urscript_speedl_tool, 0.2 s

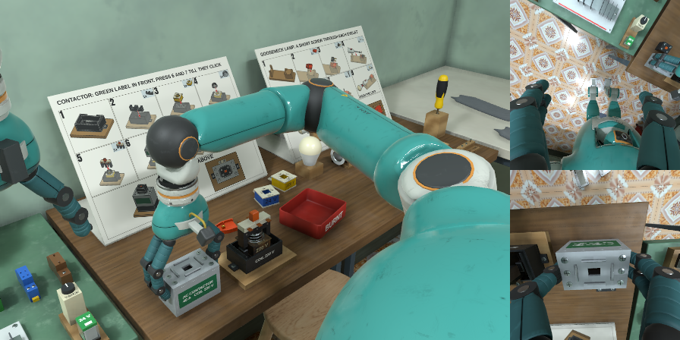R -116 502 571, 0 100 0, -76 0 -65, 80, tips 0 -50 146, 12 47 147, -12 47 147. L -221 280 332, 0 100 0, 47 0 89, 126, tips 0 75 145, 12 -74 147, -12 -74 147. Base. Camera 557, -1 48 88, 100 1 0

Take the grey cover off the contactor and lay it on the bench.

speedl(in_tool([0.001, 0.000, 0.041, 0.00, 0.00, 0.00]), a=5) # right
rq_move(123) # right
set_thumb([0.000, 0.000, 0.000]) # right
set_index([0.000, 0.000, 0.000]) # right
set_middle([0.000, 0.000, 0.000]) # right
speedl(in_tool([0.000, 0.000, 0.000, 0.00, 0.00, 0.00]), a=5) # left
rq_move(0) # left
set_thumb([0.000, 0.000, 0.000]) # left
set_index([0.000, 0.000, 0.000]) # left
set_middle([0.000, 0.000, 0.000]) # left
set_base([0.000, 0.000, 0.00])
